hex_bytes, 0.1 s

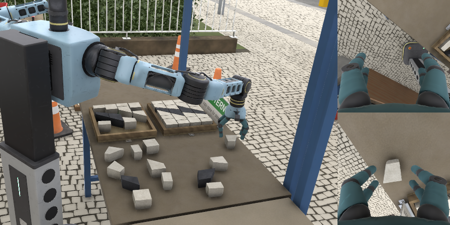R 317 744 1376, -1 100 0, -100 -1 9, 71, tips 19 -44 131, 19 44 131, -19 44 131, -19 -43 131. L -499 556 1769, 0 100 0, 80 0 -60, 112, tips 19 66 131, 19 -66 131, -19 -66 131, -19 66 131. Base. Camera 1646, 3 44 90, 100 -7 0

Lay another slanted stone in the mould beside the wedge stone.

8008008008008008005CB800800800800800800800800800800800800800800800800800800000800800800800800800800800800800800800800800800
